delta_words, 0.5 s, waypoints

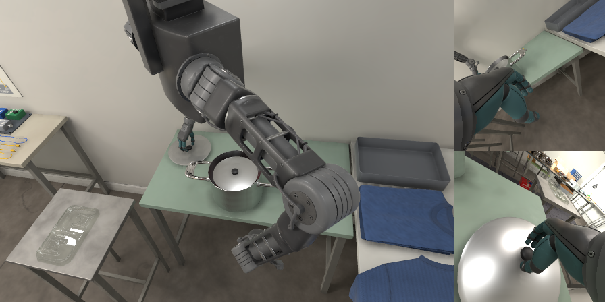R -338 1138 1181, 0 100 0, -62 0 -79, 41, tips 15 19 124, 24 75 125, 7 75 125, -10 40 66. L 14 954 451, 0 100 -2, -23 -2 -97, 47, tips 15 -16 124, 24 -78 125, 7 -78 125, -10 -41 66. Base. Camera 1171, -8 71 70, 99 11 0

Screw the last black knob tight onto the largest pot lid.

R left 2 near 2 ccw 61 open 1t501500500r500500499 L right 0 close 1t500500500i500499500m500500500r500500499 B500500500
